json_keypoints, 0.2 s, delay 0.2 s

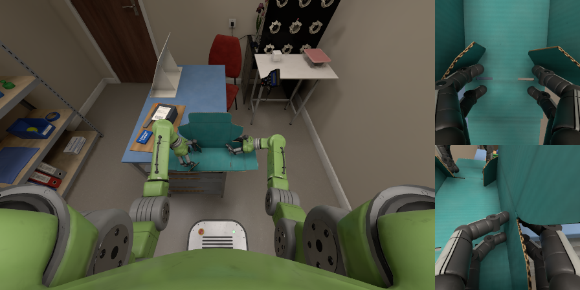R 546 -59 869, 19 90 -39, 98 -14 16, 0, tips 18 -3 141, 18 9 144, -18 5 143, -18 -8 143. L 469 143 872, 1 -31 -95, -100 0 0, 69, tips 18 43 147, 18 -42 147, -18 -41 147, -18 41 147. Base. Head 0 57. Camera 99 1 1566, 54 0 -84, 0 -100 0
{"right": {"points": [523.2, -167.0, 915.5, 536.4, -57.5, 867.3, 556.0, -60.3, 870.4], "thumb": [18.2, -2.9, 141.0], "index": [18.4, 9.1, 144.1], "middle": [-18.4, 5.1, 142.5], "ring": [-18.4, -8.0, 142.9]}, "left": {"points": [468.7, 180.4, 985.9, 424.9, 143.0, 871.6, 513.8, 143.4, 872.0], "thumb": [18.5, 42.7, 146.9], "index": [18.4, -42.2, 146.5], "middle": [-18.4, -41.0, 147.0], "ring": [-18.4, 40.7, 146.9]}, "base": [0.0, 0.0, 0.000], "head": [0.002, 0.998]}

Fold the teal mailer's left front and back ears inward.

{"right": {"points": [522.5, -167.3, 907.4, 535.8, -57.9, 858.8, 555.4, -60.8, 862.0], "thumb": [18.2, 14.9, 129.3], "index": [18.4, -28.6, 116.4], "middle": [-18.4, -28.0, 117.5], "ring": [-18.4, 28.4, 117.4]}, "left": {"points": [465.0, 157.1, 984.8, 410.9, 119.6, 870.6, 519.9, 119.8, 870.9], "thumb": [18.5, 52.5, 145.9], "index": [18.4, -52.3, 146.1], "middle": [-18.4, -49.0, 147.0], "ring": [-18.4, 49.0, 146.8]}}
